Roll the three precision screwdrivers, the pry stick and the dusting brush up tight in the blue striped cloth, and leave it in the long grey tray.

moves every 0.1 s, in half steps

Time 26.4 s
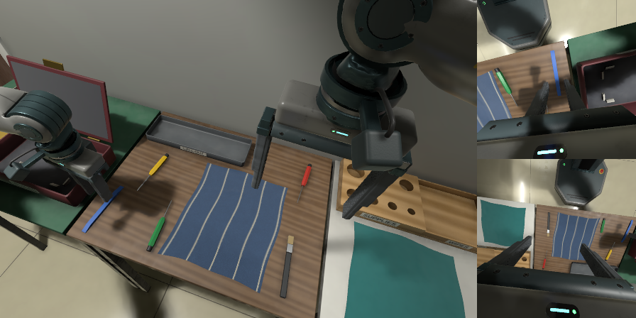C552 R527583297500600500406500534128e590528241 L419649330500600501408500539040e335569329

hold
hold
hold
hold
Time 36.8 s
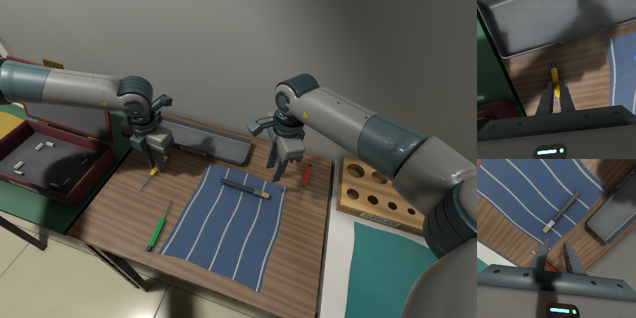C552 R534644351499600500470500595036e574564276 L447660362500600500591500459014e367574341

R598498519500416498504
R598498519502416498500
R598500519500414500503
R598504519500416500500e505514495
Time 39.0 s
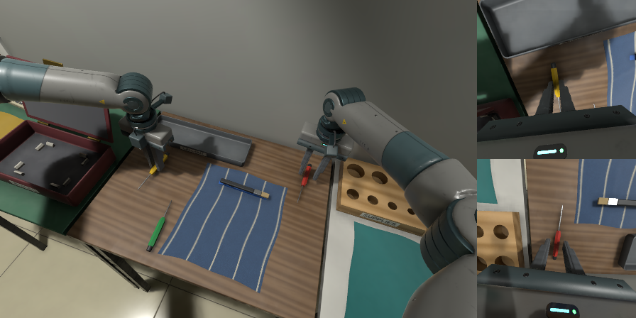C552 R562655357500600500409500542033e577572274 L448656362500600500591500459014e367573341

R498536500 L565412470500544500500
R500526498 L596438458500564500500
R500514498500500500467 L615466451500574500500
R500504498 L623486450500580500500
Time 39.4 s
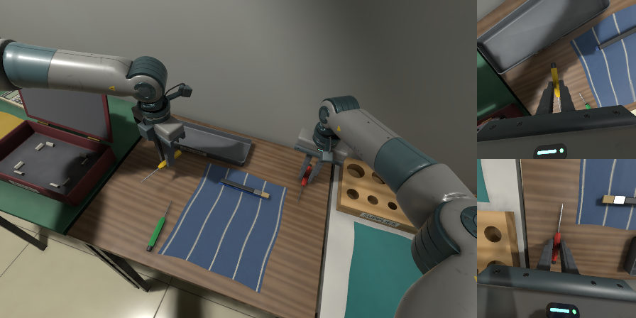C552 R562660357500600500409500542015e576575275 L461645357500600500575500434014e377568343

L625494449500582500500e625500505
L626498447500582498500e626500499
L626498447500582498500
L626498447500582498500
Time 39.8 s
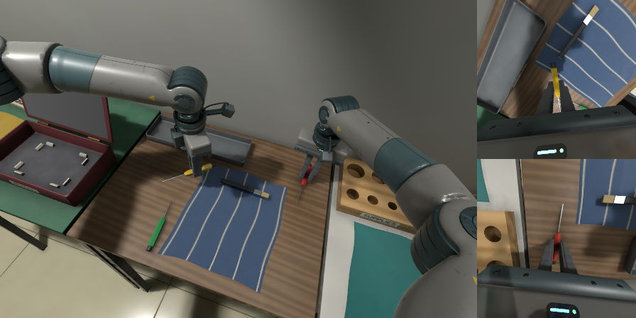C552 R562660357500600500409500542014e576576275 L481645348500600500537500407014e397567344

L625498449500582498500
L623498448500584498500
L621504448500582498500
L606522454500572498500
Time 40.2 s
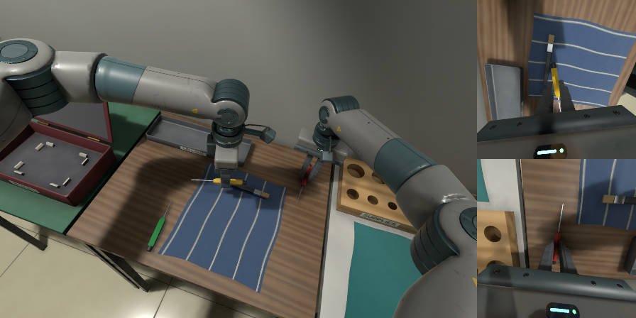C552 R562660358500600500409500542014e576576275 L502645340500600499491499400014e417569340

L585546463500556498500
L554558478502536498500
L528562492
L510556502
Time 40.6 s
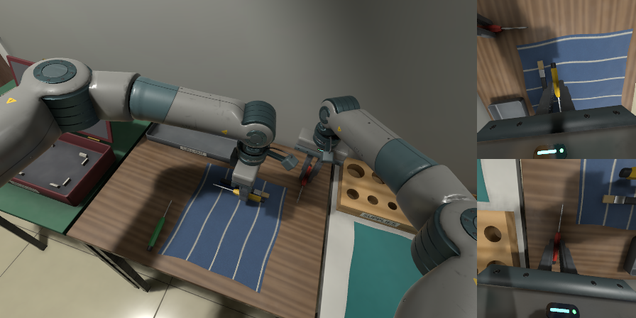C552 R562660357500600500409500542014e576576275 L513653336500600500467500406014e429574337

L501550506500502500500
L499532504
L500516502500500500510
L498504500500500500507
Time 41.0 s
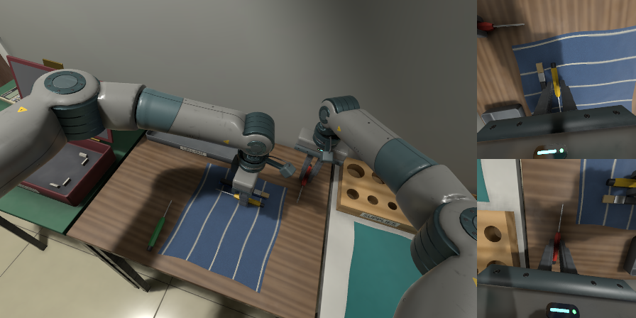C552 R562660358500600500409500542014e576576275 L514659337500600500466500406024e430578336

hold
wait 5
L496498499
hold
hold
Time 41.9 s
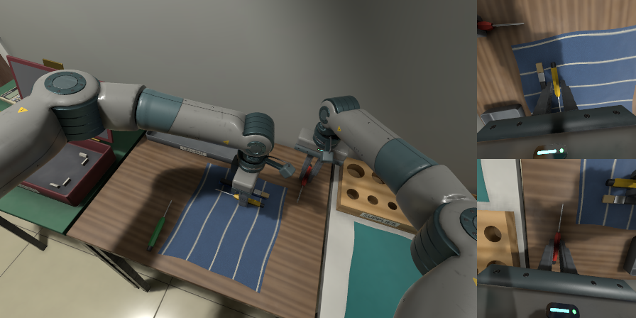C552 R562660358500600500409500542014e576576275 L514660337500600500466500406021e430578336

hold
L496466499
R498494498 L492434497500504500503
R498464498 L472414488500520498500
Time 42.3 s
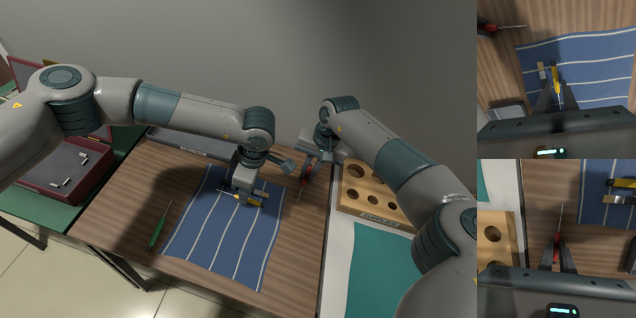C552 R562660357500600500409500542014e576576275 L513654337500600500465500406024e429576337

R493430495500504500500 L447416476500538500503
R470408483500522500500 L422438468500556500500
R442412467500544500500 L407464459500568500503
R422438456500562500500 L400486456500574500500
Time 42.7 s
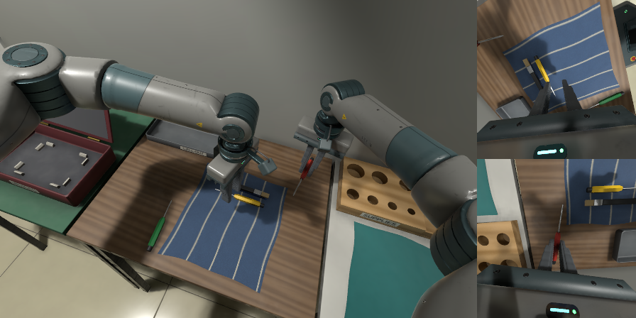C552 R557647355500600501416500554014e578569273 L501645332500600501438501422030e419569340

R409466447500574500500 L398496456500574502504
R403488445498580500500 L396498456498576502500
R402496442498582502500 L396500456498576502503
R400498442498582502500e495488503 L396500456498576502500
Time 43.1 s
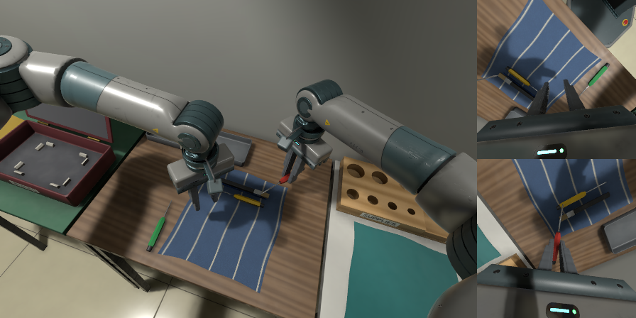C552 R542645346501600500447500585014e580565271 L485644325501600500411501454037e404569343

R400498442500582502500e493484505 L396500454500576502503
R400496442500582502500 L396500454500576502500
R400498442500584500500 L396502454500576502503
R400498442500584502500 L400508456500574502500
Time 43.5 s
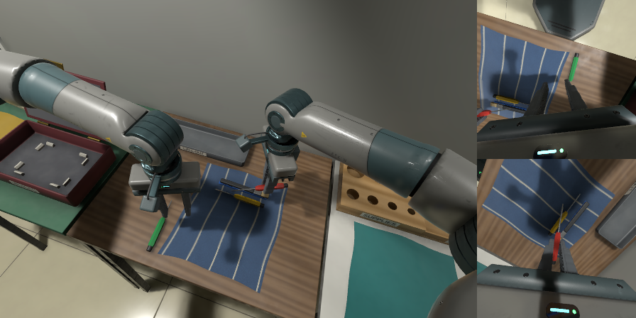C552 R525645337501600500491500600014e579562271 L468645317500600501400500496043e390569344

R401502444500582502500 L405520459500570502500e421510498
R415522450500572502500 L428540469498552502500e444522497
R431546459498558500500 L455552479498534502500
R457558475498536500500 L478544488
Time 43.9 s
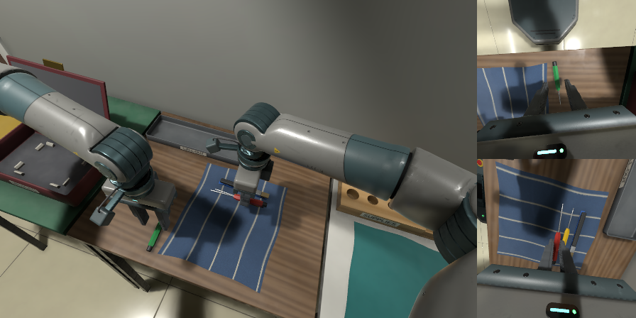C552 R512649330501600500529500596014e575562275 L457651313500600500403500524043e380571343

R479562491
R494556499
R501548504
R502532502502502500500
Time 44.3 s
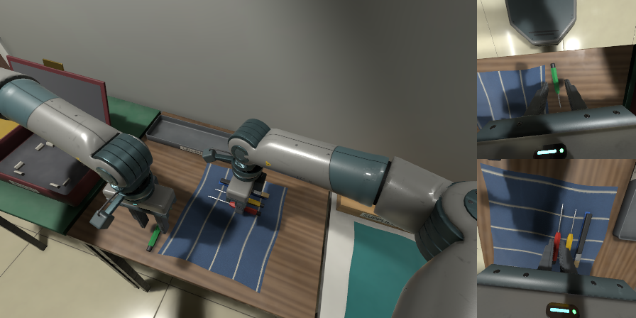C552 R511658329500600499534501594014e574568277 L457653313500600500403500526043e379574343

R500516502502500500510
R500506498502500500507
R500500498500500500500
hold
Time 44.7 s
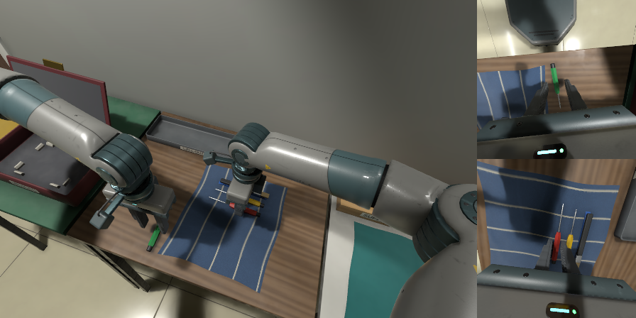C552 R511660330500600500534500594021e574570277 L457653312500600500403500526043e379574343

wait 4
L500500498
hold
hold
L500514500500498500489
L500530502500496500500
